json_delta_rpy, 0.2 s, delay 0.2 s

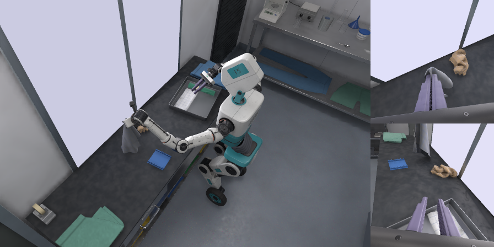R 446 -39 222, 32 76 -57, 92 -39 0, 26. L 529 578 374, 61 -15 -78, -24 -97 -1, 2. Base. Camera -290 1231 1639, 33 -53 -78, -81 -58 6

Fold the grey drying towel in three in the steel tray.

{"left": {"position": {"x": -2.8, "y": -16.8, "z": 31.1}, "rotation": {"roll": -0.9, "pitch": -2.9, "yaw": -0.7}}}
